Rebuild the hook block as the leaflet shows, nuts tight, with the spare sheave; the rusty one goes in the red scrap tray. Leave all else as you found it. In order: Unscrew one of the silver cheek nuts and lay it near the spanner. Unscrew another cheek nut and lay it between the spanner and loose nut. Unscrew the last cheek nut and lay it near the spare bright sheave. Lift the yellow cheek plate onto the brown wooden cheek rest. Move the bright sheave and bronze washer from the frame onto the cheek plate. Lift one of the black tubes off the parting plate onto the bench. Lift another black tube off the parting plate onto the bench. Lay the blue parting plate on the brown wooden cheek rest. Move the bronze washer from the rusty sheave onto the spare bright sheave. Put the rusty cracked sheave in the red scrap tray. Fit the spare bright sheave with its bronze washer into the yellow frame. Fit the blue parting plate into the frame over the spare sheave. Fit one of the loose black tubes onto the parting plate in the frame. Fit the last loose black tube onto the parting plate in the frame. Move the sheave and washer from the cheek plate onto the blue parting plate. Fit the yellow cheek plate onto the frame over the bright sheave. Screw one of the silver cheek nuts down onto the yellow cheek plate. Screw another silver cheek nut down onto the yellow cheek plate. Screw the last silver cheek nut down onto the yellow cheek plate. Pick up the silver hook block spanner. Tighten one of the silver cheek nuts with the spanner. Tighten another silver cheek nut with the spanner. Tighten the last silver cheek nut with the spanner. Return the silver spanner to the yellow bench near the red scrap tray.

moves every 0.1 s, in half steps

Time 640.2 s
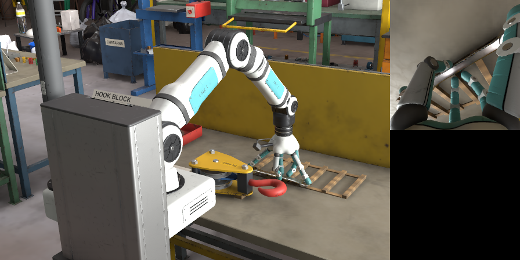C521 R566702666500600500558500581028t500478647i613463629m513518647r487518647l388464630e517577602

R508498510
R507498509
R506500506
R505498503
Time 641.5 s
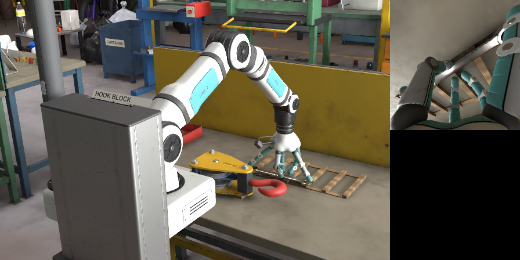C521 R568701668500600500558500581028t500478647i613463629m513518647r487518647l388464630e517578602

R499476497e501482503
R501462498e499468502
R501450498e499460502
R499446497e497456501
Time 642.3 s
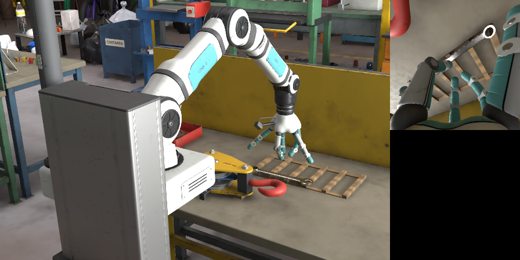C521 R568683668500600500558500581028t500478647i613463629m513518647r487518647l388464630e517562602

R499458497e501464503
R499458497e501464503
R499460497e501464503
R501468498e501468505
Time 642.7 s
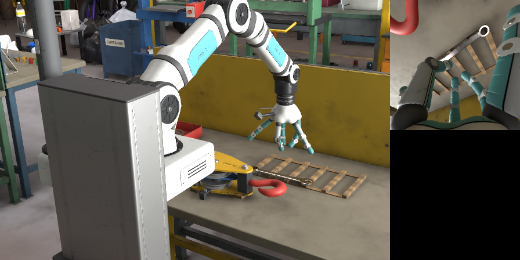C521 R568675668500600500558500581028t500478647i613463629m513518647r487518647l388464630e517554602

R501480498e501480505
R499492497
hold
hold
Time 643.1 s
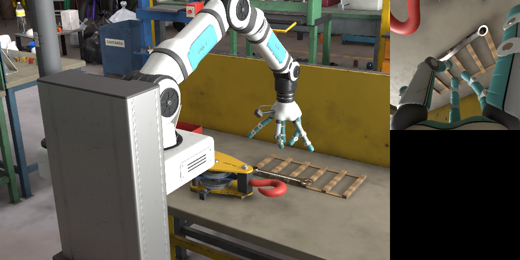C521 R568674668500600500558500581028t500478647i613463629m513518647r487518647l388464630e517551602

hold
hold
B502500500
B510500500
B521500500
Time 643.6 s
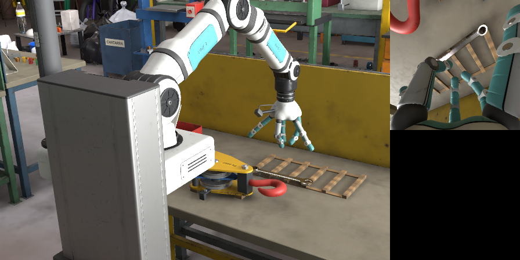C521 R568673669500600500558500581028t500478647i613463629m513518647r487518647l388464630e518551604

B531500500
R503502502498500499500 B538500500
B540500500
B539500500
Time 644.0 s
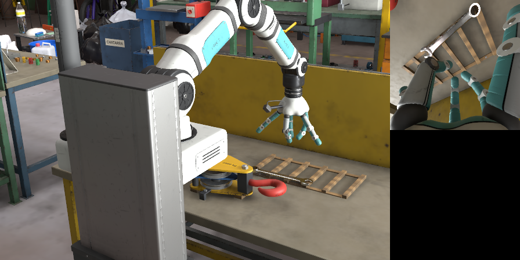C521 R578674682500600500558500581028t500478647i613463629m513518647r487518647l388464630e527551616

B535500500
B528500500
B518500499
hold
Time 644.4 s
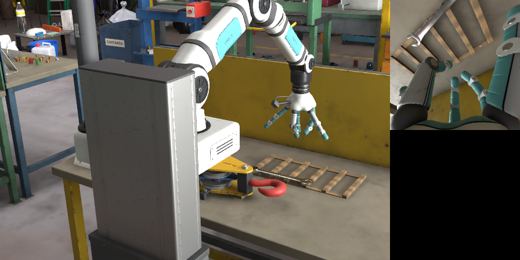C521 R585674691500600499558500581028t500478647i613463629m513518647r487518647l388464630e534551626

hold
hold
hold
hold
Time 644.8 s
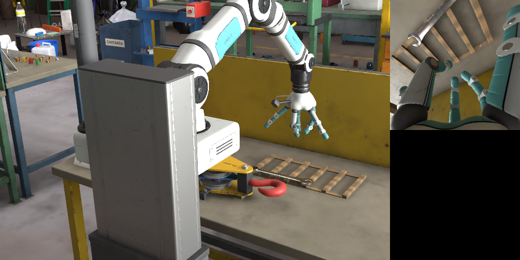C521 R585673691500600500558500581028t500478647i613463629m513518647r487518647l388464630e534551626

hold
hold
hold
R493506491498500503500t500501500m500499500r501499500
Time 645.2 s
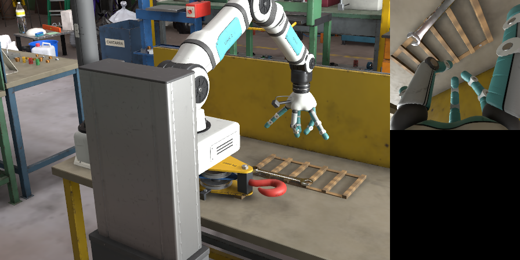C521 R585674691500600500558500581028t500478647i613463629m513518647r487518647l388464630e534551626

R488514486494500506500
R478526478490498508500
R471534471487498511500
R463544464481498512500
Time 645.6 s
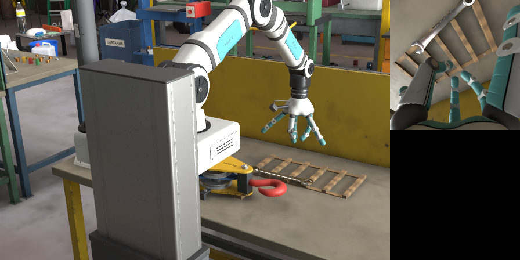C521 R581679687494600493557509581026t500479647i613463629m513517647r487517647l388464630e535554627

R461550460479498515500
R459552459479498515500
R459550459479498515500
R462544463480498514500
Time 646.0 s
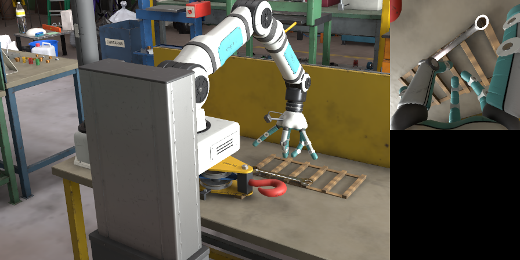C521 R572690678484596477554528579026t500479647i613463629m513517647r488517647l388464630e536563631

R467540469482498510500
R475530476486498508500
R482522480491498507500
R491510488
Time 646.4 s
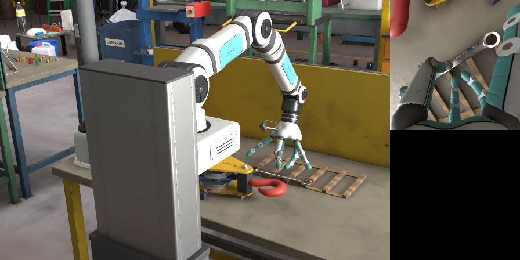C521 R566697673478592467551540576026t500479647i613463629m513517647r488517647l388464630e536570633

R497502493499500502500
hold
hold
hold
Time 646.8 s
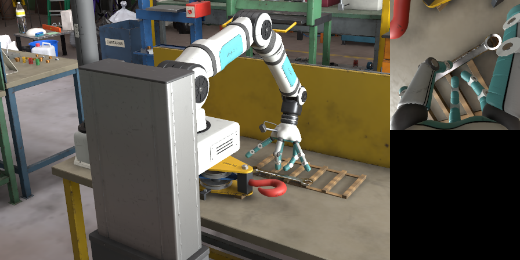C521 R565698672477591466550540576026t500479647i613463629m513517647r488517647l388464630e536570633

R499508497492500505500
R499516495488500509500
R497520493485500510500
R497516493486500508500
